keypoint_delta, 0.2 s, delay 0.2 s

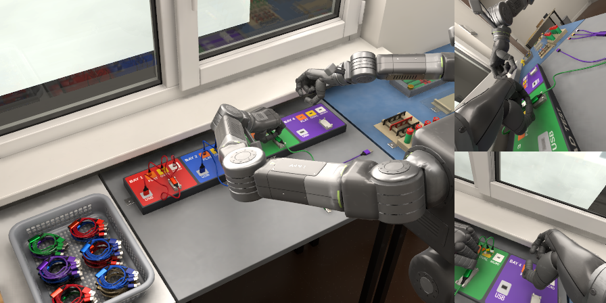R 230 1054 1416, -41 91 -10, -51 -14 85, 5, tips 18 32 107, 18 62 108, 7 43 75, -10 40 66, -22 39 60. L 137 1116 1312, 21 92 33, -80 36 -47, 0, tips 17 -43 105, 19 -52 107, 6 -45 61, -10 -44 55, -22 -42 50. Base. Camera 1160, 0 67 75, 100 0 0

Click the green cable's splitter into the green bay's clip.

R500499500498500504502501496t500500500i500500500m500500500r500500500l500500500 L498506497510496508510494507t506474476i507527476m500500500r500500501l500500500
